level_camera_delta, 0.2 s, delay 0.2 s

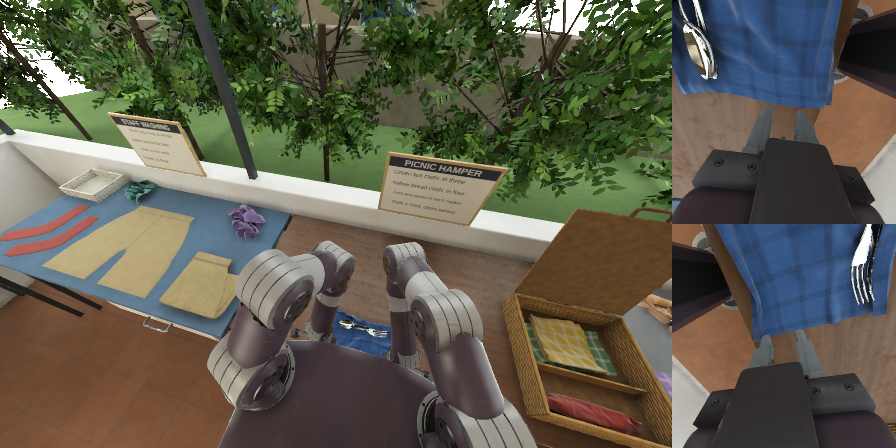R 189 912 144, 1 100 1, 30 -1 95, 34. L -46 914 212, 1 100 0, -30 0 -95, 34. Base. Head 15 48. Camera 964, 0 74 67, 100 0 0

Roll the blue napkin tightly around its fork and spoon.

R524490578500500500521 L527489579501500500520 B500500500
